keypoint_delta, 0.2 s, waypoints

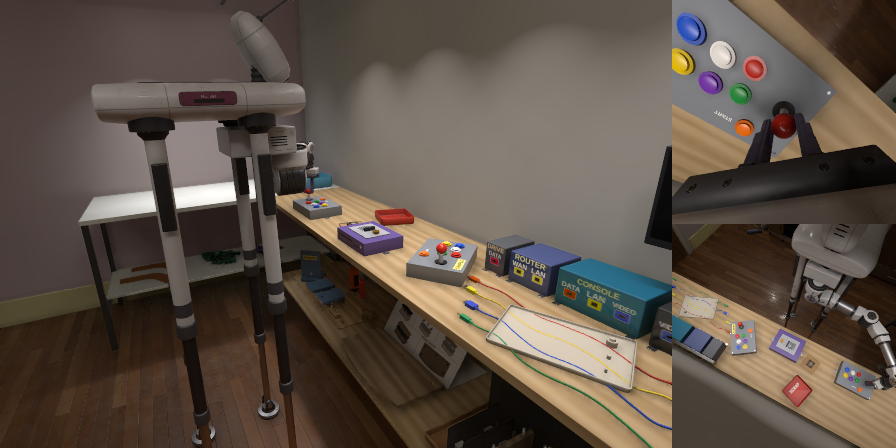R -158 429 1914, 0 100 1, -97 0 26, 31. Base. Camera 525, -1 31 95, 100 3 0

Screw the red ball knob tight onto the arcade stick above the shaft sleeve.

R500500500510500497491500503 B500500500
